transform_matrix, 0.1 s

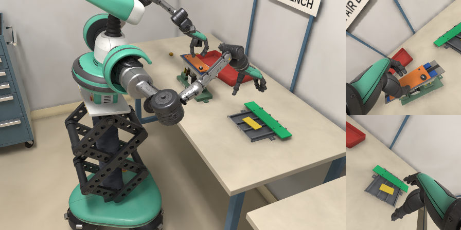R 494 -402 1070, 1 0 -100, 100 0 1, 96, tips 15 -12 123, 21 106 124, 4 106 125, -13 107 122, -28 104 102. L 460 -32 1074, 0 0 -100, -100 -1 0, 35, tips 15 -22 124, 24 -71 125, 6 -71 126, -10 -40 66, -22 -39 59. Base. Camera -255 -1315 1750, 34 74 -58, 92 -40 2
right matrix: -0.001 1.000 0.008 0.494 1.000 0.001 -0.001 -0.402 -0.001 0.008 -1.000 1.070; gripper: 0.096; thumb: 0.015 -0.012 0.123; index: 0.021 0.106 0.124; middle: 0.004 0.106 0.125; ring: -0.013 0.107 0.122; little: -0.028 0.104 0.102
left matrix: 0.010 -1.000 0.002 0.460 -1.000 -0.010 0.005 -0.032 -0.004 -0.002 -1.000 1.074; gripper: 0.035; thumb: 0.015 -0.022 0.124; index: 0.024 -0.071 0.125; middle: 0.006 -0.071 0.126; ring: -0.010 -0.040 0.066; little: -0.022 -0.039 0.059
base: 0.000 0.000 0.000

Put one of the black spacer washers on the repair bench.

right matrix: -0.001 1.000 0.008 0.494 1.000 0.001 0.000 -0.401 0.000 0.008 -1.000 1.070
left matrix: 0.010 -1.000 0.004 0.455 -1.000 -0.010 0.001 -0.071 -0.001 -0.004 -1.000 1.058; gripper: 0.034; thumb: 0.015 -0.021 0.124; little: -0.021 -0.039 0.059
